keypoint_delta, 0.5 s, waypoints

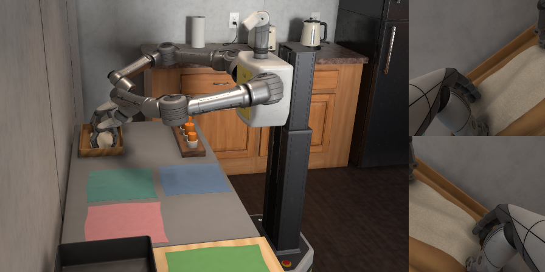R -461 830 2090, -3 100 -1, -98 -3 -21, 46, tips 14 22 134, 25 84 136, 6 84 135, -11 84 131. L -416 829 1889, -6 100 -2, 98 6 21, 49, tips 13 -19 134, 24 -83 135, 6 -84 135, -11 -84 131. Base. Camera 853, 1 38 93, 100 -3 0

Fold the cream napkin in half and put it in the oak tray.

R512504503509500503492499499t498491501i499500500m500499500r500500500 L513503503502501502494499500t500503500i500500500m500500500r500500500 B500500500
